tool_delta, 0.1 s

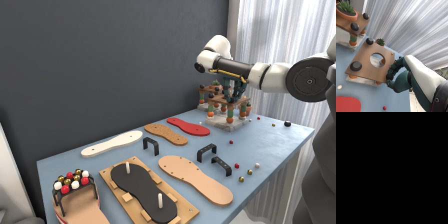R 256 199 710, 0 100 0, 90 0 43, 18, tips 14 30 124, 24 63 125, 6 63 125, -10 43 56, -22 42 51. Base. Camera 346, -1 33 94, 100 4 0

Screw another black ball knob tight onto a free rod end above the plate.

R500501500500500500485t503510498i499496499m500497499r500500500l500500500 B500500500
